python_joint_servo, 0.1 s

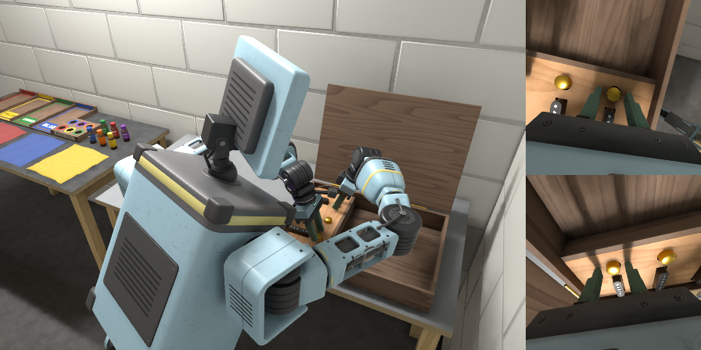R joints 118 18 -85 72 103 -81 -57, 578 -23 77, -12 33 -94, -94 -35 0, 40. L joints 125 13 -93 113 -99 70 33, 407 -77 81, 12 -32 -94, -94 -35 0, 40. Torso joints 343. Base. Camera -277 -628 891, 54 63 -56, 74 -67 -3
right.servo_j([2.064, 0.307, -1.487, 1.264, 1.796, -1.416, -0.994])
right.gripper.move(0.040)
left.servo_j([2.176, 0.222, -1.618, 1.971, -1.721, 1.225, 0.568])
left.gripper.move(0.040)
torso.move(0.343)
base.move(0.000, 0.000, 0.000)

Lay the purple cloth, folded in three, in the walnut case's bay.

right.servo_j([2.082, 0.307, -1.475, 1.263, 1.805, -1.436, -0.988])
left.servo_j([2.204, 0.223, -1.583, 1.968, -1.676, 1.252, 0.559])
